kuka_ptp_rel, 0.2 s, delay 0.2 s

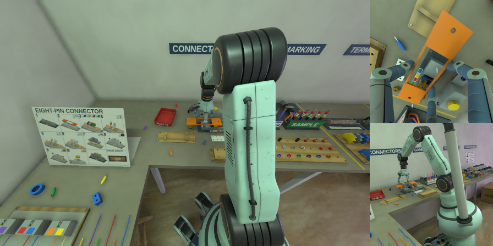R joints 41 17 102 8 53 0, 344 -309 96, -1 -1 -100, 70 -72 0, 70, tips 0 -46 146, 35 21 146, -36 21 146. Torso joints 157. Base. Head -45 45. Camera 39 153 609, 50 -50 -71, -70 -71 0

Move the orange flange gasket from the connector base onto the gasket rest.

PTP_REL {A1 -6.23, A2 -1.08, A3 0.78, A4 -1.23, A5 -0.37, A6 6.90}
GRIP(54.8)
